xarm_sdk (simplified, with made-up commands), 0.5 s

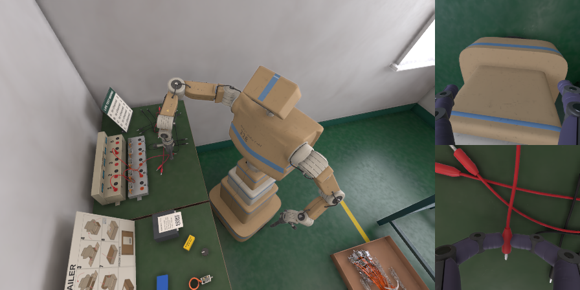R 420 -349 835, 0 -3 -100, -39 -92 3, 5, tips 0 -12 129, 0 10 130. L 26 314 502, -13 -23 -96, 99 7 -15, 126, tips 0 75 146, 0 -74 147. Base. Camera 650 382 1890, -39 -47 -80, -79 61 2
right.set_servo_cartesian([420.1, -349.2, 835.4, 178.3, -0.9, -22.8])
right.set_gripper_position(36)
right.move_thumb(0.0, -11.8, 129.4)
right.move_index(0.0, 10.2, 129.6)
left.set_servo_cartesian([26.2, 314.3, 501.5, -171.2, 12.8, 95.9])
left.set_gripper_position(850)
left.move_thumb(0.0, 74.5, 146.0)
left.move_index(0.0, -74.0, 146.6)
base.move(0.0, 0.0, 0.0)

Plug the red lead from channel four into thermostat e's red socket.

right.set_servo_cartesian([448.3, -397.4, 874.6, 172.6, -19.5, -27.0])
right.set_gripper_position(0)
right.move_thumb(0.0, 2.8, 119.5)
right.move_index(0.0, -11.4, 114.8)
left.set_servo_cartesian([25.8, 314.3, 501.5, -171.3, 12.8, 95.9])
